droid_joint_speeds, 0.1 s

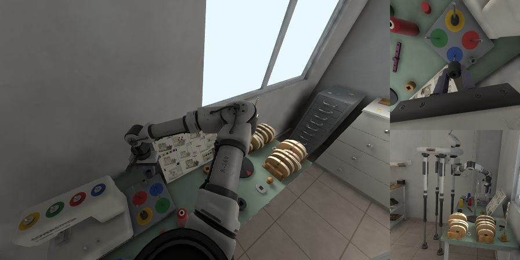R joints 43 108 -102 120 -76 71 -96, 635 110 935, -6 1 -100, 21 98 0, 28. Torso joints 684. Base. Head -13 40. Camera 253 -20 1485, 74 -18 -64, -23 -97 0

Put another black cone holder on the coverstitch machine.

[-0.01, -0.07, -0.11, -0.03, -0.10, -0.05, -0.02, 0.80, 0.000, 0.000, 0.000, 0.00, 0.00, 0.00]
